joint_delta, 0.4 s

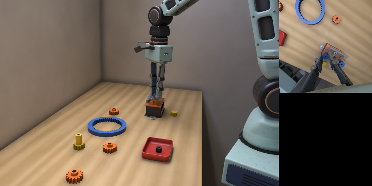R joints -20 11 -29 112 6 59 103, 437 -40 104, 0 0 -100, 91 -42 0, 24. Torso joints 274. Base. Camera -37 765 397, 54 -78 -31, -82 -58 3

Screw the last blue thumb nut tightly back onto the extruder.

R456506449501514499933476
